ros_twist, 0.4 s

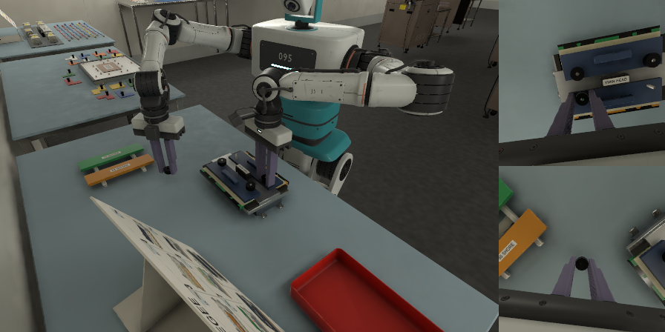R 544 -126 895, -1 0 -100, -46 89 1, 26. L 415 139 917, 0 0 -100, -25 -97 0, 30. Base. Camera 915 506 1404, -62 -52 -59, -65 76 0

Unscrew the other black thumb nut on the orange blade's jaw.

right_twist: {linear: {x: 0.005, y: -0.006, z: -0.063}, angular: {x: 0.00, y: 0.01, z: -0.04}}
right_gripper: {position: 0.040}
left_twist: {linear: {x: 0.000, y: 0.000, z: 0.000}, angular: {x: 0.00, y: 0.00, z: 0.00}}
left_gripper: {position: 0.000}
cmd_vel: {linear: {x: 0.000, y: 0.000}, angular: {z: 0.000}}
